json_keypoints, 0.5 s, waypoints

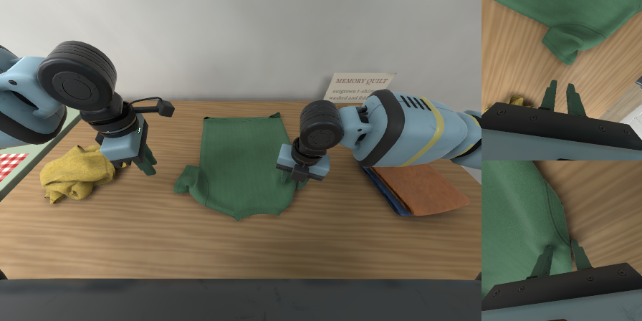R 450 -147 822, 0 0 -100, -35 -94 0, 37. L 441 218 914, 0 0 -100, -97 -25 0, 20. Base. Head 0 52. Camera 213 0 1225, 62 0 -79, 0 -100 0
{"right": {"points": [449.7, -146.6, 941.5, 459.7, -120.0, 821.5, 439.9, -173.6, 821.6]}, "left": {"points": [441.3, 217.8, 1033.6, 422.0, 213.1, 913.6, 460.9, 223.3, 913.7]}, "base": [0.0, 0.0, 0.000], "head": [0.001, 0.906]}

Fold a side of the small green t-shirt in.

{"right": {"points": [449.8, -146.5, 933.5, 459.2, -121.4, 813.5, 440.5, -172.2, 813.6]}, "left": {"points": [442.2, 216.9, 1034.1, 422.9, 212.2, 914.1, 461.7, 222.4, 914.1]}, "base": [-0.3, 0.0, 0.000], "head": [0.004, 0.906]}
